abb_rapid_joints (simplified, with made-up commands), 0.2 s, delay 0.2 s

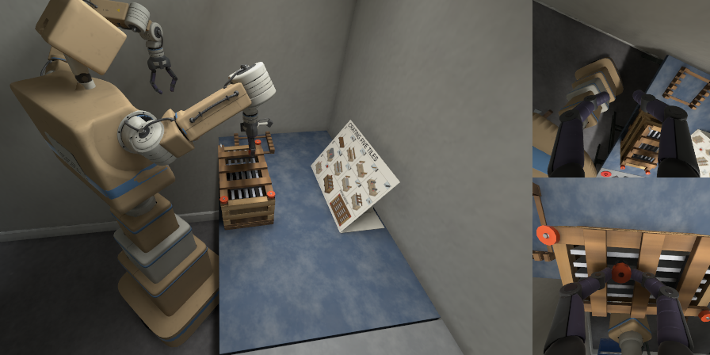R joints 120 31 -123 101 -69 20 -71, 408 -275 206, 0 0 -100, -67 -74 0, 22, tips 0 -20 146, 0 19 146. L joints 141 20 -121 99 -72 44 -36, 380 207 350, 0 0 -100, 94 -34 0, 34, tips 0 26 146, 0 -25 146. Torso joints 541. Base. Camera -229 -816 821, 60 43 -68, 60 -80 2
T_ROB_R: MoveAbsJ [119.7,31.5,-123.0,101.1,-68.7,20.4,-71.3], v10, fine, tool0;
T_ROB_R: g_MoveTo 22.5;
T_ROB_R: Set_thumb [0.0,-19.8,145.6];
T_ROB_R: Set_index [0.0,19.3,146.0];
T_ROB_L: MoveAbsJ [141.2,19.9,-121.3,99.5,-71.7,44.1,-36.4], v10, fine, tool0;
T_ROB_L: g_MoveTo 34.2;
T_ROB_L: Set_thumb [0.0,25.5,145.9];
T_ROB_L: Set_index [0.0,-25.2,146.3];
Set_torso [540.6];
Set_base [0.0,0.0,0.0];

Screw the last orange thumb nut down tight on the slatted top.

T_ROB_R: MoveAbsJ [120.3,15.1,-122.2,99.2,-61.8,24.2,-108.2], v400, fine, tool0;
T_ROB_R: g_MoveTo 7.6;
T_ROB_R: Set_thumb [0.0,-9.7,142.3];
T_ROB_R: Set_index [0.0,3.4,140.1];
T_ROB_L: MoveAbsJ [141.4,19.9,-121.3,99.4,-71.8,44.3,-36.5], v10, fine, tool0;
T_ROB_L: Set_thumb [0.0,25.1,145.4];
T_ROB_L: Set_index [0.0,-24.6,146.2];
Set_torso [539.5];
Set_base [0.0,0.1,0.0];
